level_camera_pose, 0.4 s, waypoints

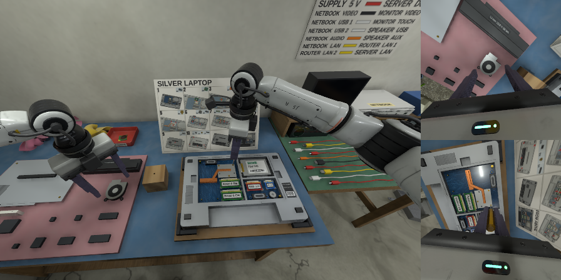R 84 408 345, 0 100 0, 23 0 97, 17. L -319 446 252, 0 100 0, 66 0 75, 82. Base. Head 0 45. Camera 1336, 0 71 71, 100 0 0
R521602336500600500523500597017 L420612313500600500566500575082 B500500500 E500500

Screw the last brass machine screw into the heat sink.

R521601336500600500471500596000
